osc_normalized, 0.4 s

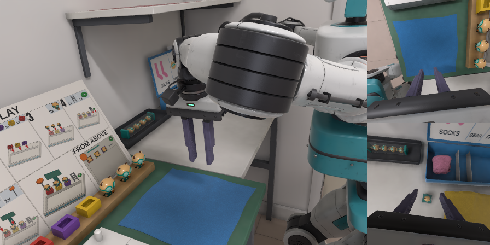R 544 -231 101, 38 -4 -93, -8 -100 0, 74. L 363 248 106, 0 -9 -100, 100 1 0, 33. Base. Camera 110 786 459, 44 -80 -40, -89 -45 -8

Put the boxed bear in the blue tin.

[-0.072, 0.017, -0.029, 0.003, -0.007, -0.004, -0.11, 0.000, 0.000, 0.000, 0.000, 0.000, 0.000, 0.48, 0.000, 0.000, 0.000]
